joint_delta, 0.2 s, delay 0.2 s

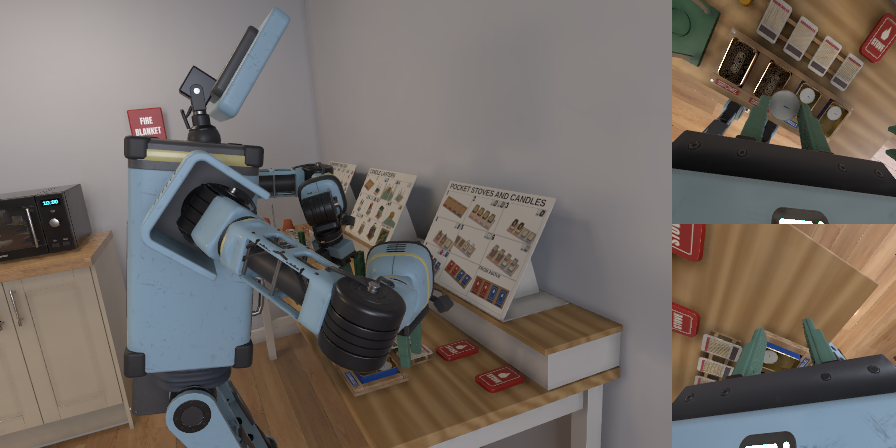R joints 60 61 -66 122 67 -89 107, 354 -286 904, 0 0 -100, -77 -64 0, 47. L joints 97 4 -96 115 72 -96 130, 314 -31 988, 24 9 -97, 32 -95 -1, 36. Torso joints 502. Base. Camera -12 -1021 1386, 30 93 -23, 94 -33 -10

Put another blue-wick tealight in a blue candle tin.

R502501501502501499501500 L434395415396414567483495 B500500500
